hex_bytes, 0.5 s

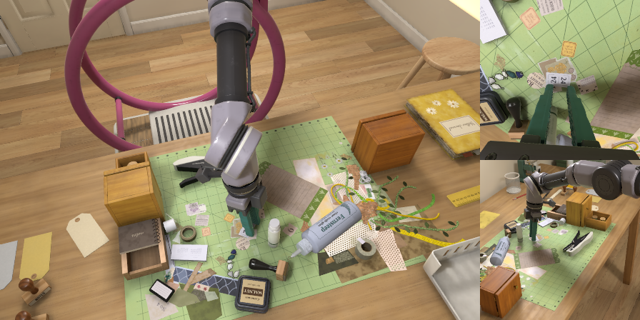R -2 681 386, 12 99 -6, 42 1 91, 21. Camera 1453, -3 76 64, 100 4 0

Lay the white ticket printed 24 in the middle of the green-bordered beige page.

81F8098BE7FE7FD7E9D32
